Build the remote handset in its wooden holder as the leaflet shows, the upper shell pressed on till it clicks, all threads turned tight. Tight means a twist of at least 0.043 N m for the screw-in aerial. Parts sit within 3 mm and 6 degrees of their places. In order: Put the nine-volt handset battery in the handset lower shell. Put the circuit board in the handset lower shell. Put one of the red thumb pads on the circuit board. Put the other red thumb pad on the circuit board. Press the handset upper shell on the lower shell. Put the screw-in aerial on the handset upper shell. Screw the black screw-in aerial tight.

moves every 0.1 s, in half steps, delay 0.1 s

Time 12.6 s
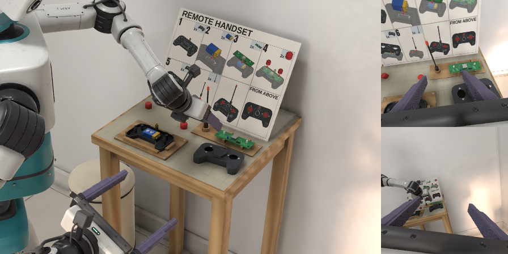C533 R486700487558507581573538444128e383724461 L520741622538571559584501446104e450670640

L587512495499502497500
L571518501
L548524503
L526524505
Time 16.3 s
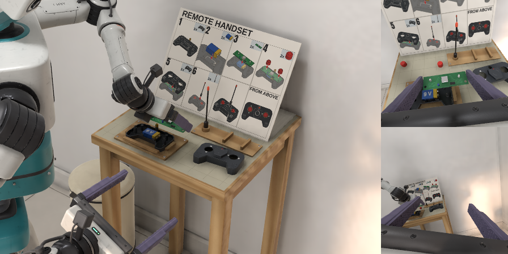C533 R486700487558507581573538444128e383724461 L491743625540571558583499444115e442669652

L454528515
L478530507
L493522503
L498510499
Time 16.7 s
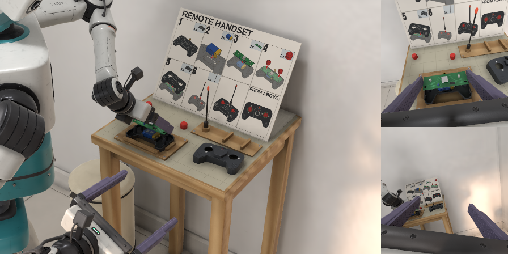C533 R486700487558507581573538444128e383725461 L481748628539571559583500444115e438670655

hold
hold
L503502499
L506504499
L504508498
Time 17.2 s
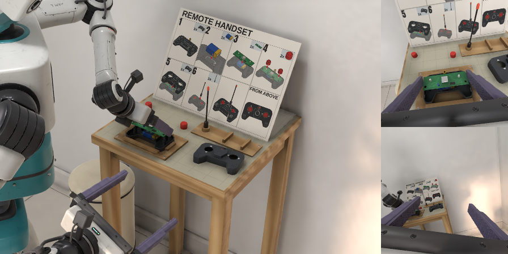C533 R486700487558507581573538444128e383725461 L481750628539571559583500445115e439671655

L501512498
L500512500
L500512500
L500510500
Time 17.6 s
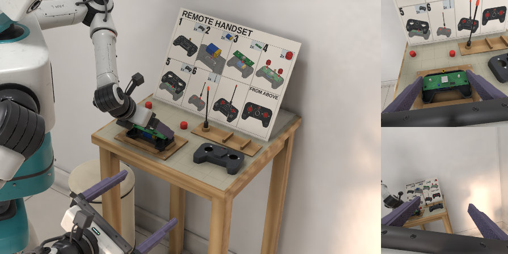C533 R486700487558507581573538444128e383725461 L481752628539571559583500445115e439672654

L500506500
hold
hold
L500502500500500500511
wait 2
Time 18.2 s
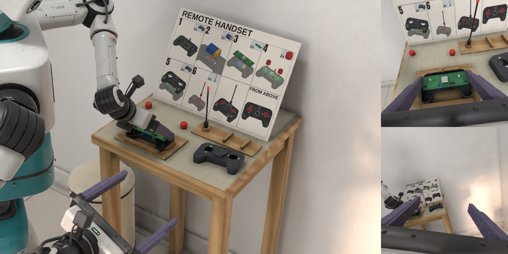C533 R486700487558507581573538444128e383725461 L481753628539571559583500445115e439673654

hold
hold
L500500500
L498492499
L498476496500502500500
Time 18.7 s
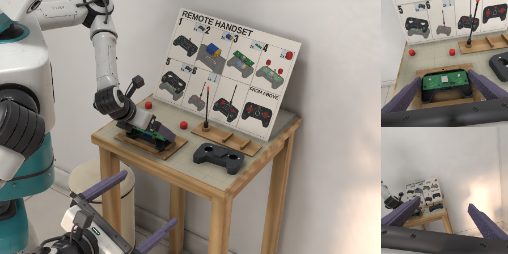C533 R486700487558507581573538444128e383725461 L481754628539571559583500445126e439673654

L494462513500510500500
L487456542497524501500
L482462567496536502500e393434590
L479474582498542503500e355442596
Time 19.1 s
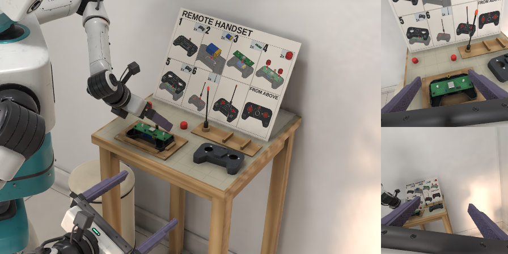C533 R486700487558507581573538444128e383725461 L479745633546572553575500434126e433667661

L480484589497544505460e319460587
L480490592497546505460e295480564
L482496589497544505460e294508537
L484502586498542503500e316536506
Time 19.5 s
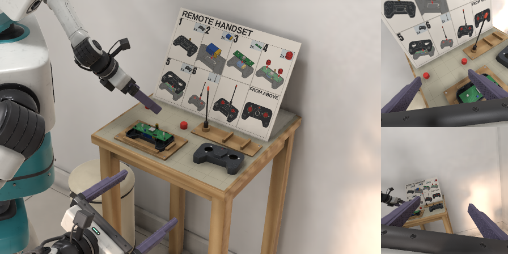C533 R486700487558507581573538444128e383725461 L475742653558575533549500413126e396658679

L489508579498540503460e358540490
L495516566499534502460e411530487
L502520552502526501465e459514493
L505522529502514501500e495504497
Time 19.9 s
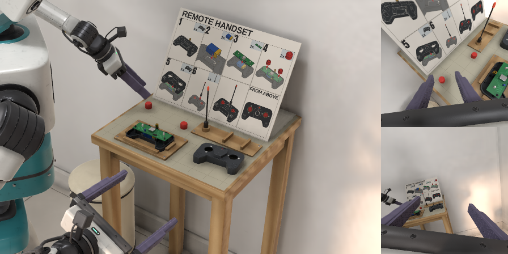C533 R486700487558507581573538444128e383725461 L473745669563576515524499403046e365665678

L505520511500506500500e507500500
Le507500500
hold
hold
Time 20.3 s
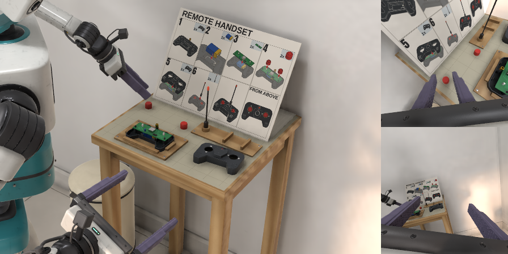C533 R486700487558507581573538444128e383725461 L474748671564576512519499402042e364665678

hold
L504514501502500501500
L509530501
L511536502e533504505
Re502502497 L512534500e527510503
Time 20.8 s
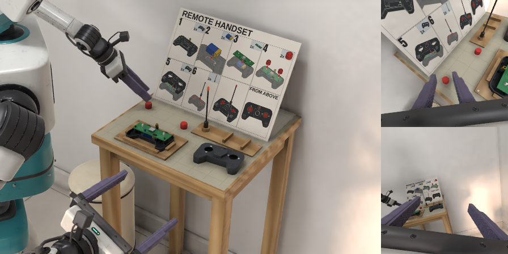C533 R486700487558507581573538444128e383725461 L475751671563576513520500402042e368665679

L511528502e523510501
L506520502e514508500
hold
L500502500
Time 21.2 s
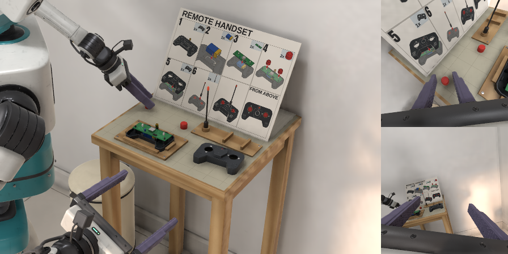C533 R486700487558507581573538444128e383725461 L477757672563576513520500402042e372667680

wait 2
L500500500500500500460
L500500500500500500460
L500500500500500500460
hold
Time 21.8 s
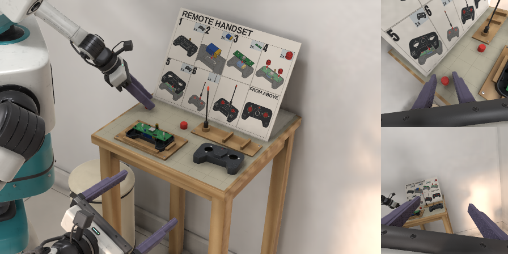C533 R486700487558507581573538444128e383725461 L477758672563576513520500402036e372667680

L500500500500500500475
hold
L500496500
L501484496500502500500
L499468487500506500500
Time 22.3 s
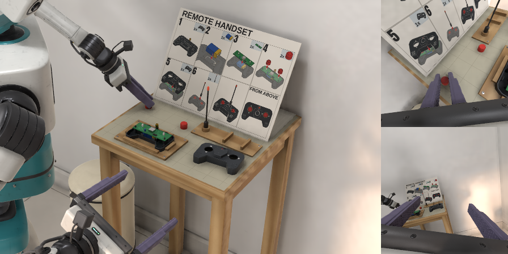C533 R486700487558507581573538444128e383725461 L477757672563576513520500402021e372667680

L498456460500516500500
L497452431500528500500
L495458413500534500500
L494466403499536502500
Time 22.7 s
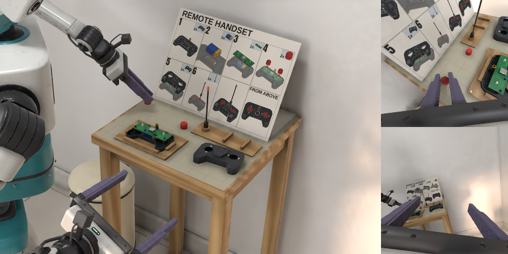C533 R486700487558507581573538444128e383725461 L477749663564576505508501400021e368666679

L496472397499538502500
L495482399500536500500
L495496413500532500500
L496510430498526499500
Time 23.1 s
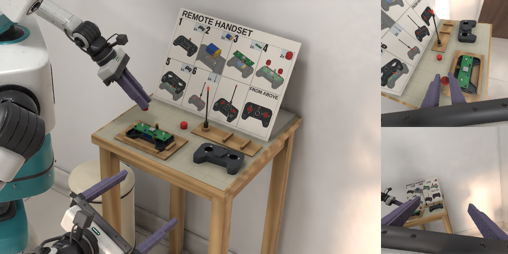C533 R486700487558507581573538444128e383725461 L475742642563577488481501402021e369665679

L499522458498516499500
L498524484
L499516497
L500506500
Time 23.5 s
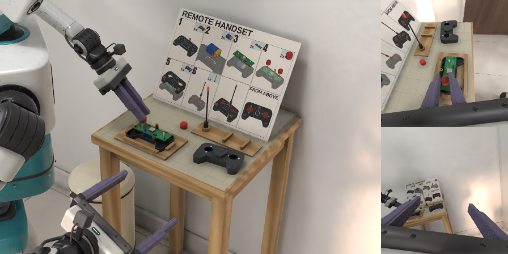C533 R486700487558507581573538444128e383725461 L475746632561577480468501405021e373666680

hold
hold
hold
L499504502
L500508500
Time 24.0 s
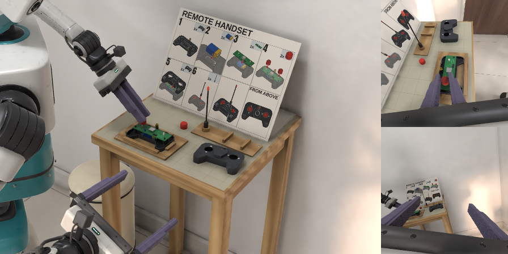C533 R486700487558507581573538444128e383725461 L475747632561576480468500405021e374666680

L500512500499500502500
L500512500
L500512500
L500508500
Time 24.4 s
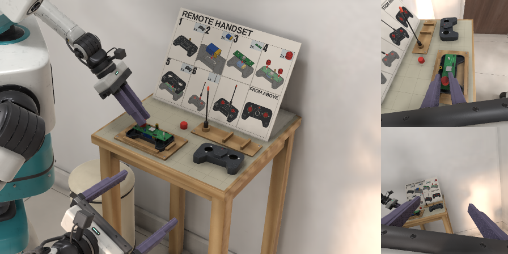C533 R486700487558507581573538444128e383725461 L475749632561577480468500405021e375666680

hold
hold
L499502502500500500510
L500502500500500500508
hold
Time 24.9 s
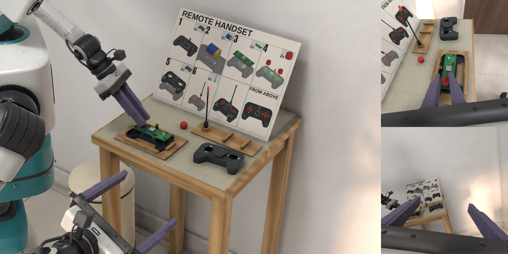C533 R486700487558507581573538444128e383725461 L475750632561576479468500405021e375666680

hold
hold
hold
L499490502500500500513
L498472503
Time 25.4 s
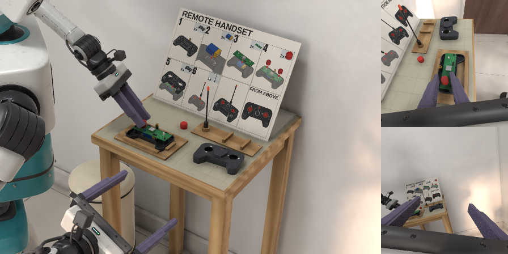C533 R486700487558507581573538444128e383725461 L475750632561577480468500405029e375667680

L516464513498494499500
L549470527498484496500
L576484538499478494500
L589496539498476492500
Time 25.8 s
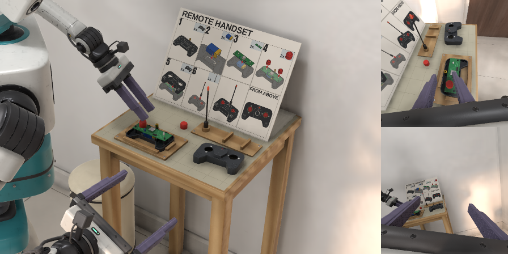C533 R486700487558507581573538444128e383725461 L479744635563576483474499403042e375665680

L586504537498478492500
L573514531500480493500e563508496
L553520521502484494500
L531522508501492496500
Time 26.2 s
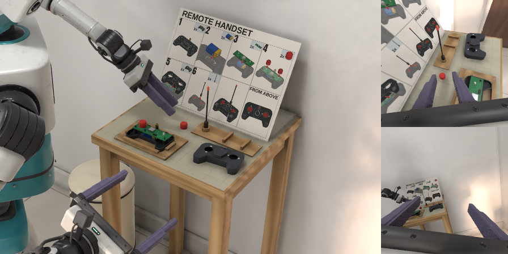C533 R486700487558507581573538444128e383725461 L497745643569572493490499401042e389667680

L512516503
L504506501
hold
hold
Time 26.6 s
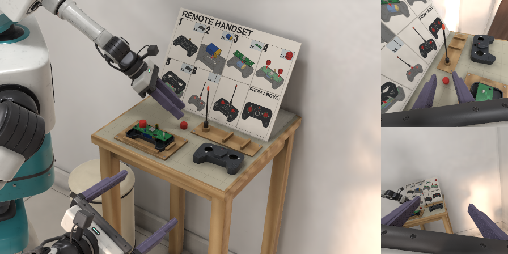C533 R486700487558507581573538444128e383725461 L502748644570571495493500400042e394669679

hold
L504514501
L511530502
L513536502
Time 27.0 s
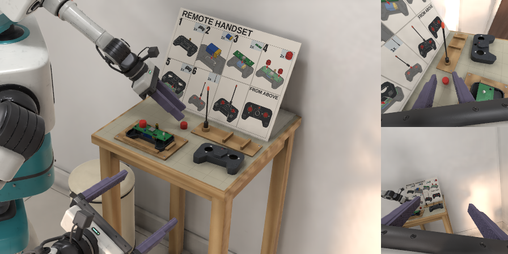C533 R486700487558507581573538444128e383725461 L502750644570571495493500400042e394669679

L513534499
L511526498
L507518500
L504510501
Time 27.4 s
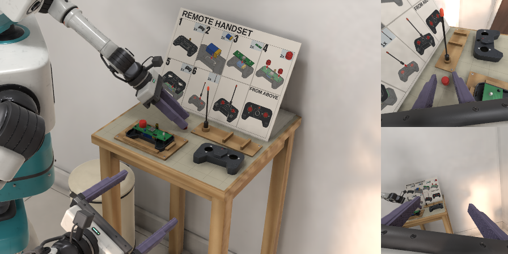C533 R486700487558507581573538444128e383725461 L505757644570571495493500400042e398673678

hold
hold
hold
L500498500500498500460
L500500500500498500460
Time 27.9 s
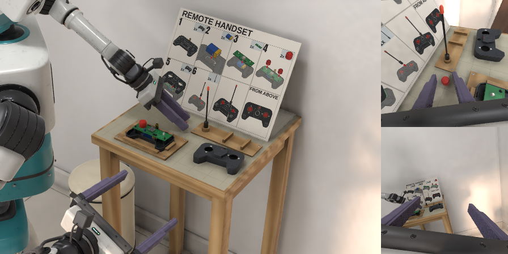C533 R486700487558507581573538444128e383725461 L505758644570571495494500400042e399674678

L500500500500500500460
L500500500
hold
L500500500500500500479
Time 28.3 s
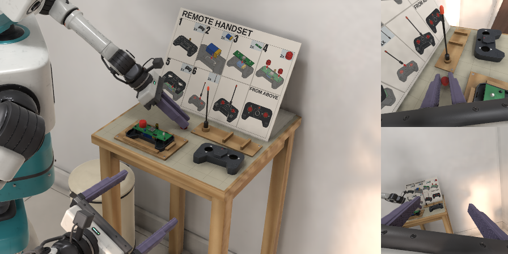C533 R486700487558507581573538444128e383725461 L505758644570571496494500400021e399675678

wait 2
L498492499
L496476495500502500500
L487462480500508500500e489474505
L472456455500516500500e481468507
